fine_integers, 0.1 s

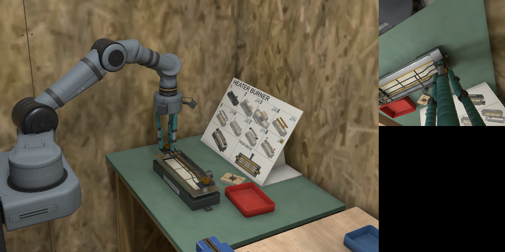R 562 227 102, 1 0 -100, -27 96 0, 34. Base. Camera -110 -1090 826, 46 79 -40, 87 -49 3
56196,22668,10177,-4199,31054,3,3434,0,0,0

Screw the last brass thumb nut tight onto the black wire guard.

56185,22736,10137,-12060,28922,47,3438,-1,5,1
